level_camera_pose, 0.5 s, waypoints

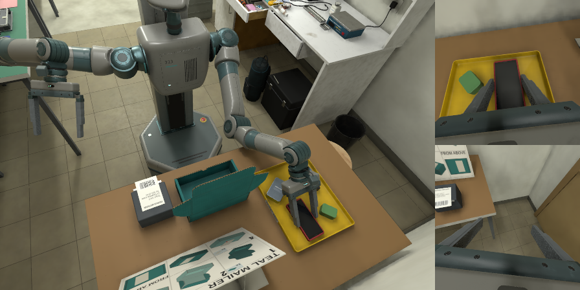R -484 698 510, -2 73 -68, -100 -1 2, 128. L 380 876 299, 28 77 -58, -90 0 -44, 70. Base. Camera 897, 5 82 57, 100 -7 0
R379675378498573432400499502128 L595719325528577442410500456070 B500500500

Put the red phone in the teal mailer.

L594708328525573437407499462058
